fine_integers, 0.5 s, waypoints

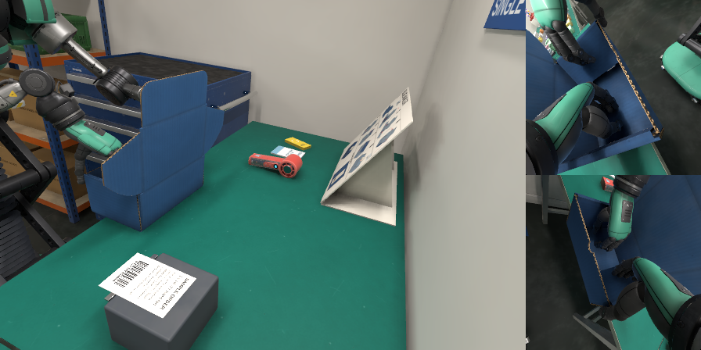R 467 16 880, -3 -15 -99, 79 60 -12, 74, tips 15 4 124, 21 91 125, 4 96 125, -12 101 121, -28 97 106. L 520 166 820, 0 16 -99, -3 99 16, 22, tips 15 -29 124, 21 -65 125, 4 -66 125, -13 -66 122, -28 -68 109. Base. Camera 981 -407 1244, -29 83 -48, 92 37 9
46691,1618,87978,13736,27729,-2381,7406,1543,403,12415,2105,9063,12526,367,9554,12508,-1230,10145,12095,-2786,9684,10623,52012,16583,82011,-478,31256,2559,2186,1514,-2861,12430,2109,-6541,12509,449,-6551,12504,-1260,-6597,12156,-2774,-6793,10918,0,0,0

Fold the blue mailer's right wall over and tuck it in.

48489,-522,86853,5886,31028,-1624,5741,1543,1435,12420,2103,8048,12526,373,9368,12492,-1228,9687,12150,-2788,8549,10960,51880,16648,80719,-482,31283,2824,3308,1526,-2847,12433,2113,-8644,12800,451,-6568,12511,-1262,-6592,12159,-2779,-6783,10919,-1,-2,0
